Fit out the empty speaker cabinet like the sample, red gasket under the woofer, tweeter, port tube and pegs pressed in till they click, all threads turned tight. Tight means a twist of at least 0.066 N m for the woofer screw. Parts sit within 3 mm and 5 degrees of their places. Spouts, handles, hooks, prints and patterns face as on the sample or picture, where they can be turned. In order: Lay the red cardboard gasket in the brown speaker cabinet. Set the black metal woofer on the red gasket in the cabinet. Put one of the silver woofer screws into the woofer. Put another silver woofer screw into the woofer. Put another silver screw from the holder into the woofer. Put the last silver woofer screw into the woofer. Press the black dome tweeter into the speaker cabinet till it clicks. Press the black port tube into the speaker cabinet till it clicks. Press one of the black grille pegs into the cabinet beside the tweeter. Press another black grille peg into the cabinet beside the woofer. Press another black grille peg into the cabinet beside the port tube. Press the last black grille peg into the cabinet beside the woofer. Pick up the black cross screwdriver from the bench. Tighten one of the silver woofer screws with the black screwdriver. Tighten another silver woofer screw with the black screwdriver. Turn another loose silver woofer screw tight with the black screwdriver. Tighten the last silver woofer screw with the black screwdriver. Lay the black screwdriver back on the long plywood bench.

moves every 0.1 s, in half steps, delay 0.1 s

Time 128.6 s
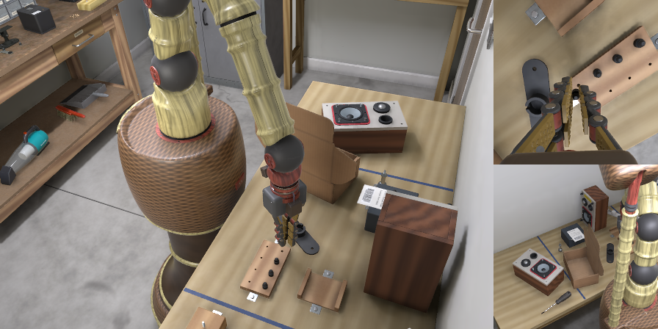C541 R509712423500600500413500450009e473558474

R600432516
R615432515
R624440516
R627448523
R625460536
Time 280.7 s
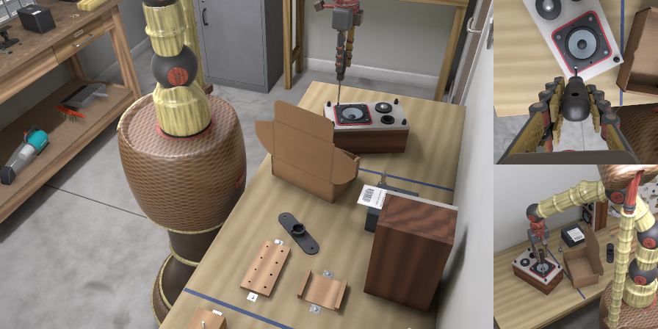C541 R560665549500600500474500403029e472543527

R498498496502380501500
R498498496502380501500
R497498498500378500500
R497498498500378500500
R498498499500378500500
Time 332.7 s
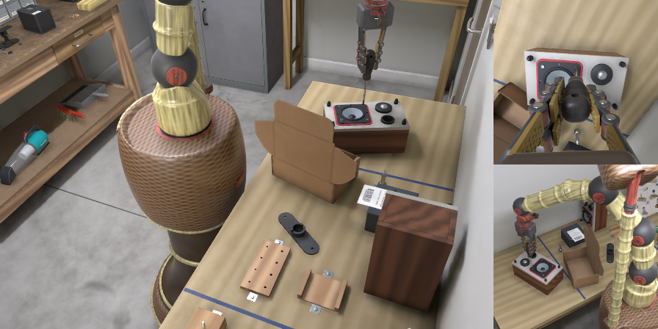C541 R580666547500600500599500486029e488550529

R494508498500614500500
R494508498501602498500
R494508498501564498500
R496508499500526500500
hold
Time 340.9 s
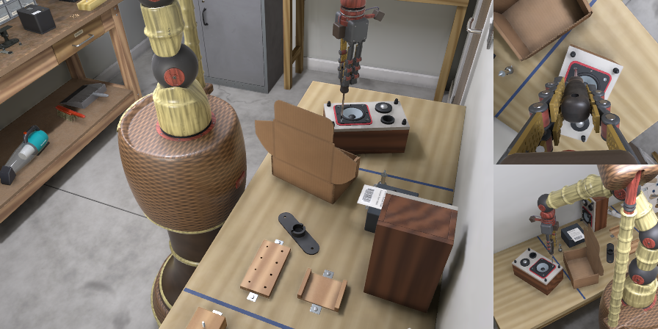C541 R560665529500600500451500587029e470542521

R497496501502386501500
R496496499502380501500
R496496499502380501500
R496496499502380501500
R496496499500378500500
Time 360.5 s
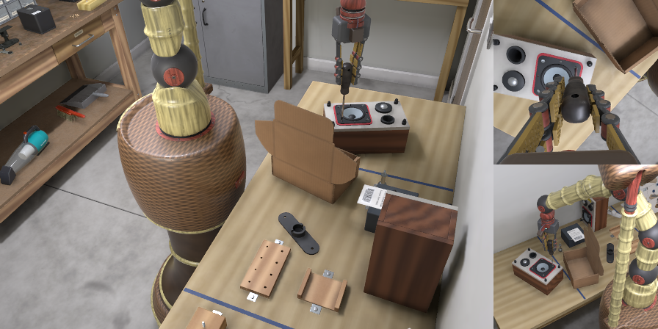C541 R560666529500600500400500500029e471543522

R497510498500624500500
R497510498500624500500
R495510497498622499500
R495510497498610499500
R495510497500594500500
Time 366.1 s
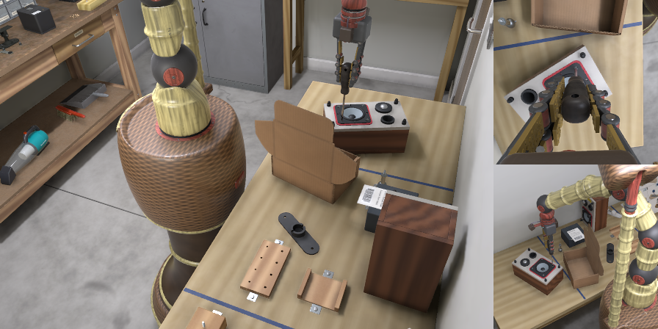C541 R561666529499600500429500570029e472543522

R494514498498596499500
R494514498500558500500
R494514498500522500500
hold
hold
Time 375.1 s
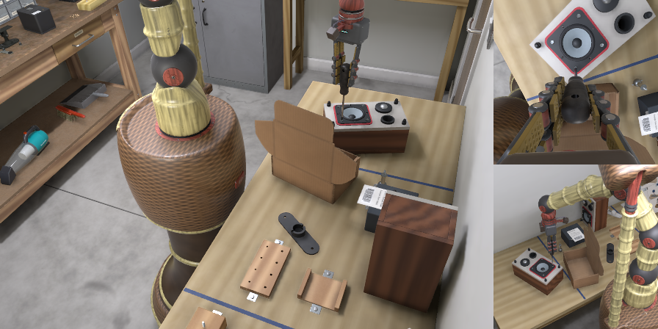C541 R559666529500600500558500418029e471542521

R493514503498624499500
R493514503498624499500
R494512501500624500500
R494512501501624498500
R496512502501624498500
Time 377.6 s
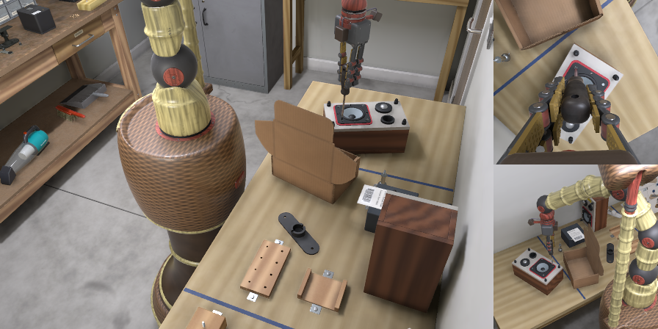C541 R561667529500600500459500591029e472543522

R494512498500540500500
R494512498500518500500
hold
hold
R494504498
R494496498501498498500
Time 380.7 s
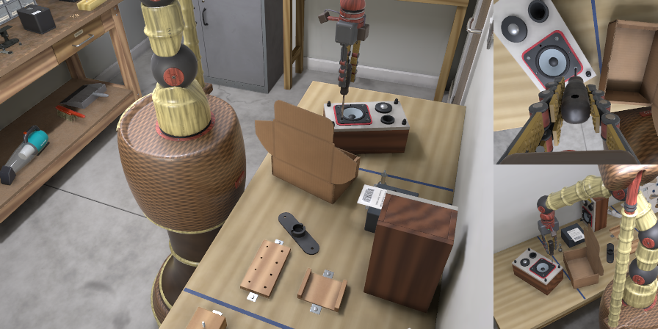C541 R560667530499600500431499427029e472543522

hold
hold
R493512500500502500500
hold
hold
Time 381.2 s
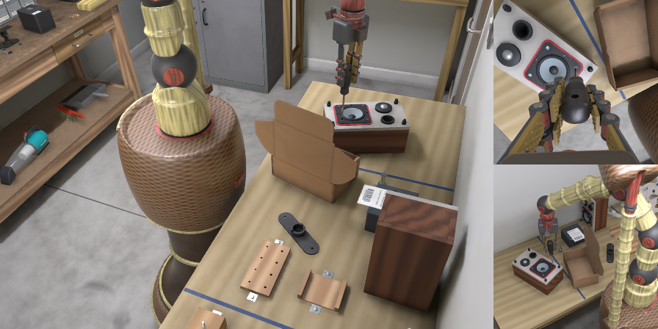C541 R560667530500600500419500441029e471543522

R497512498500542500500
R497512498500584500500
R497512498500610500500
R497512498498618499500
R497512498498616499500
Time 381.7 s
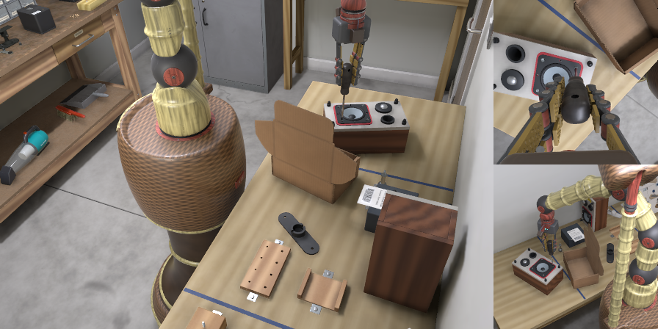C541 R560667530500600500400500497029e472543522

R497512498500602500500
R495512497500564500500
hold
R494512498500510500500
R494512498500506500500
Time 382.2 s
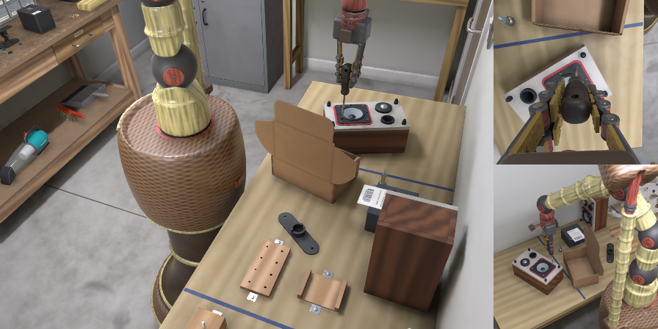C541 R561667529500600500414500552029e472543522

hold
hold
R494510498500500500500
R494506498500494500500
R496496499500492500500
R496482499
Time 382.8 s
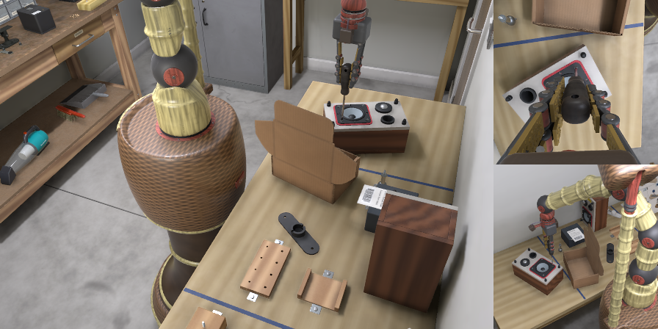C541 R560667529500600500413500549029e471543522

R489470505499486502500
R480466515497466501500
R467474531496438502500
R455484545494412501500
R450494553494398501500
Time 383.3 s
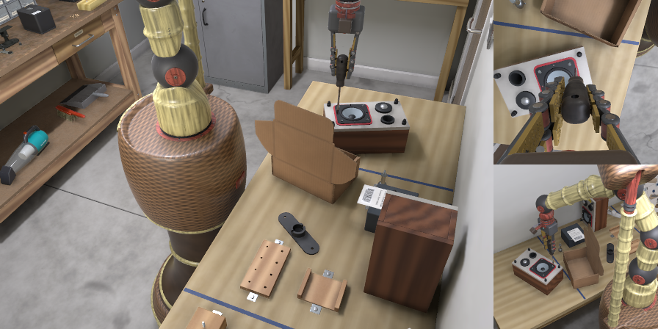C541 R554661536500600496400500507029e464540523

R449502555493396500500
R452508554494396498500
R454514554494396498500
R457524553495396497500
R463534552498396496500
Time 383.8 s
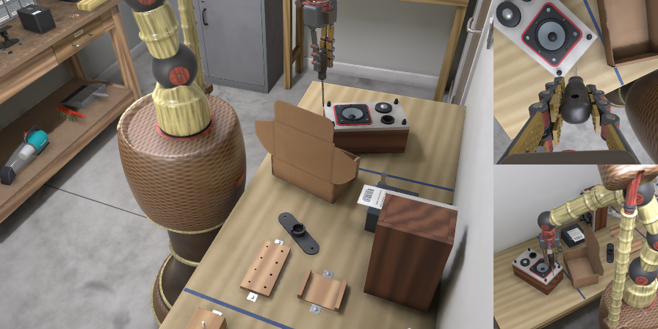C541 R542665551509599492438499422029e454539525

R470542548499396494500
R479550546502396494500
R487556542502398494500
R493554539503402492500
R494550537504408493500
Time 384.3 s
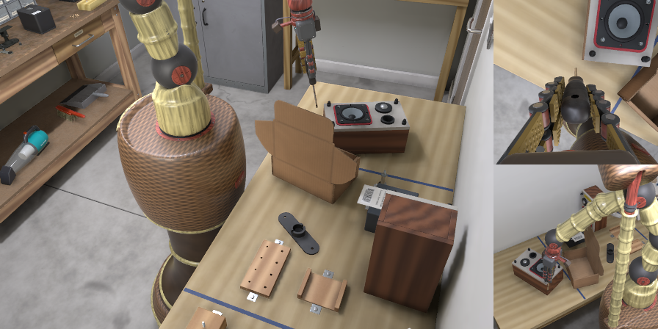C541 R538679563517598504527499404029e455541527

R493546536506414494500
R493542536506418494500
R492540533508420496500
R489542531507422497500
R490538522507436497500
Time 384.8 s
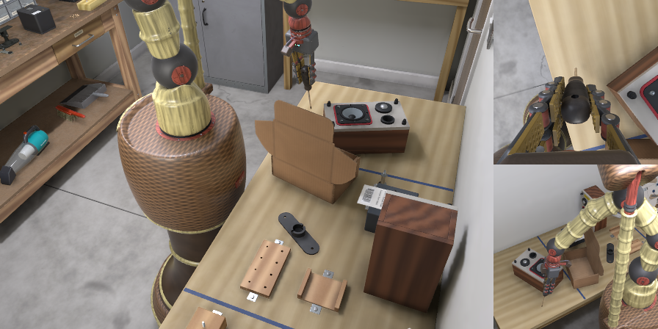C541 R536692573512597520587500450029e464546531

R493528510506454499500
R496518499503474499500
R496514492
R491516477497498501500
R485522461492500502500
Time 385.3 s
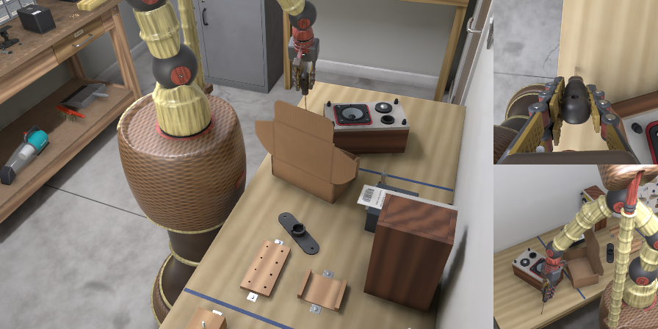C541 R535697572507597525596500471029e468549531

R482530452488500504500
R481532446488502504500
R480538443486502503500
R480544443485500504500
R483550450485500504500
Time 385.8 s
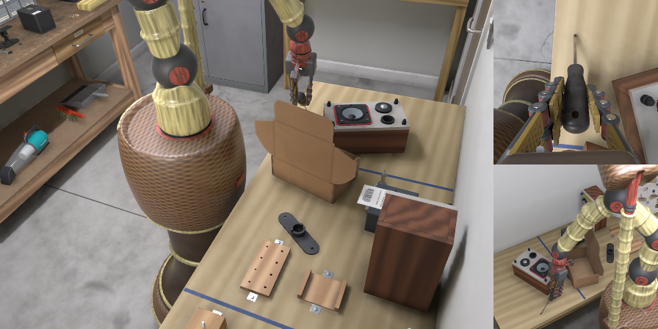C541 R531707559504599515596500471030e473552530

R486552457486500503500
R486554467486500503500
R487554472488500504500
R490550479488500504500
R493544486489500502500
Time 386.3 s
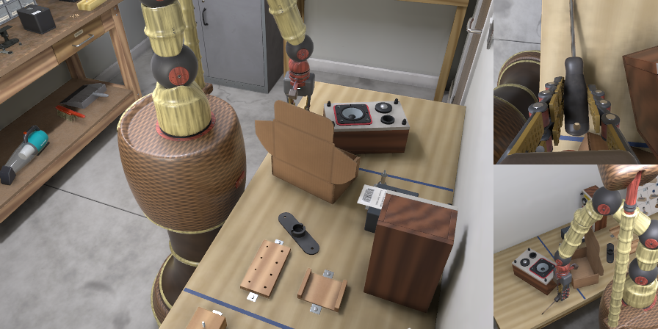C541 R528722551501600505596501471029e484558533

R495536489492500502500
R494528494494500501500
R495516497494500501500
R497506498
hold
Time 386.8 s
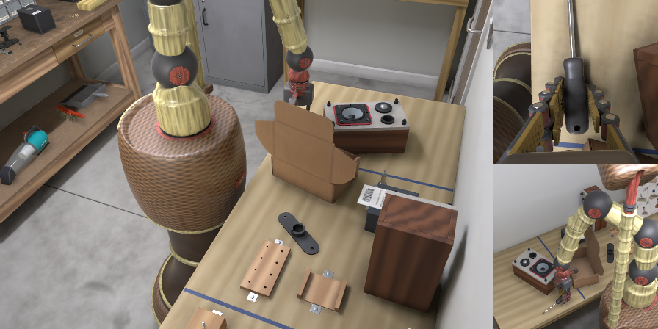C541 R528728549500600500596500471029e489563536

hold
R497500498500500500514
hold
hold
hold
hold
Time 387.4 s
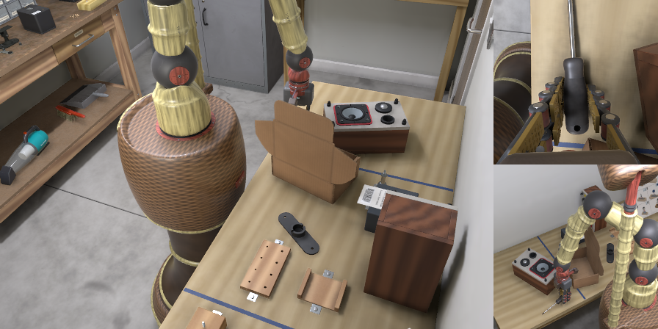C541 R528728549500600500596500471032e489563536

hold
R496496499
R496482499
R498460499
R499434497
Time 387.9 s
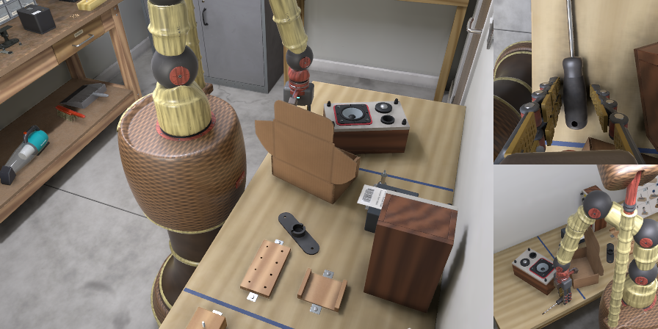C541 R528726549500600500596500471043e487560535

R495418497
R491404496
R484396494
R474396492e406458468
R465402488e403466469
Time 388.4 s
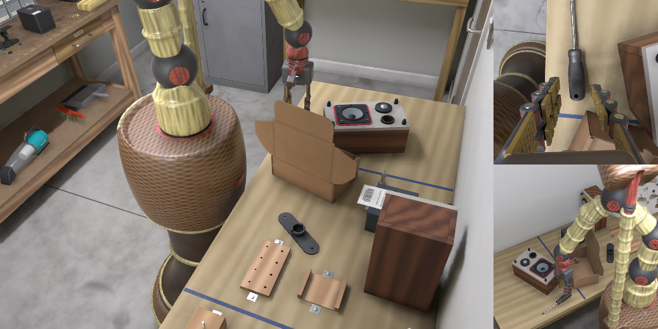C541 R526703548501600500596499471043e465547528

R460416488
R463430487
R468450490
R478464493
R488482497
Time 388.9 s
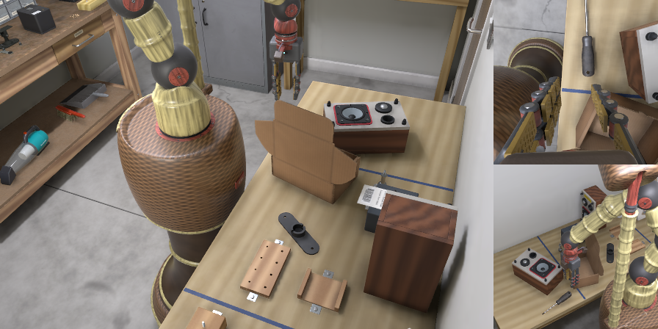C541 R517685546501600500596499471043e446541521

R494494498
hold
hold
hold
hold
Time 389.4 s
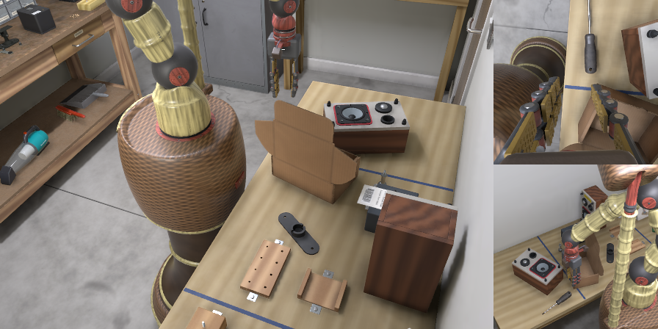C541 R516684545500600500596500471043e446541521

hold
hold
hold
hold
hold
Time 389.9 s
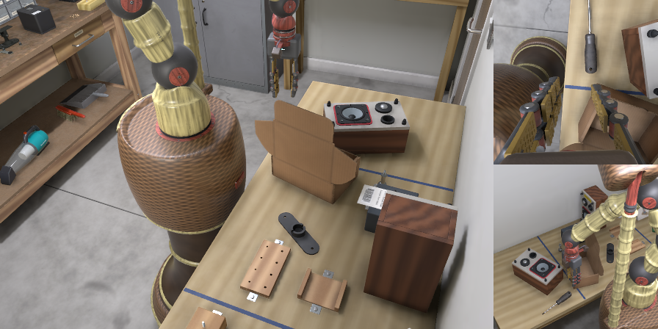C541 R516684545500600500596500471043e446541521

hold
hold
hold
hold
hold
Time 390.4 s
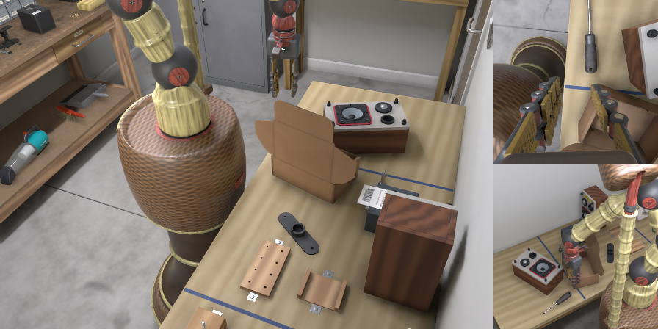C541 R516684545500600500596500471043e446541521

done
